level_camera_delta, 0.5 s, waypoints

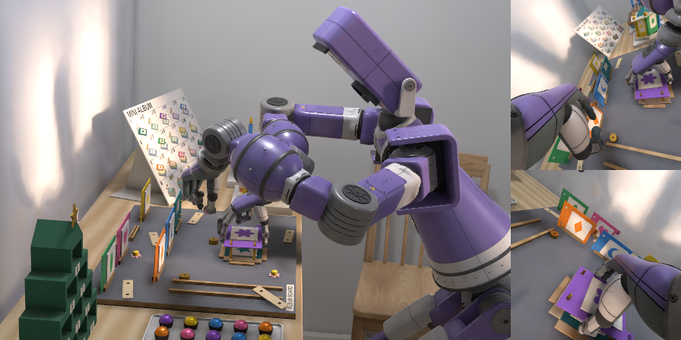R 13 705 1786, -4 100 0, -100 -4 4, 84, tips 15 -2 124, 24 98 125, 6 97 125, -10 44 55. L -81 581 1609, 0 100 0, 53 0 -85, 6, tips 17 -32 106, 18 -63 108, 7 -43 74, -10 -41 66. Base. Camera 763, 2 28 96, 100 -6 0

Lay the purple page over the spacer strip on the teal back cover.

R500522499494501501485t500511501i500494501m500495500r500500500 Lt500500500i500500500m500500500r500500500 B500500500
